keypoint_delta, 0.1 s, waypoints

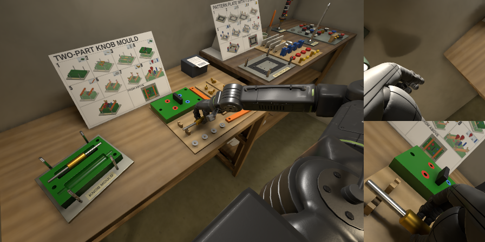R 78 490 486, -3 100 5, -62 -6 78, 16, tips 13 24 104, 20 53 105, 5 52 106, -8 35 48, -18 34 43. L -531 193 39, 0 100 0, 62 0 -78, 81, tips 13 10 103, 18 -89 104, 3 -90 105, -11 -90 102, -24 -88 86. Base. Head -38 46. Camera 538, 0 72 70, 100 0 0

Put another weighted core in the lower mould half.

R421450451489499509507501487t502517494i499493498m499491496r500500499l501499500 L500500499500500501500500501 B500500500 E505500
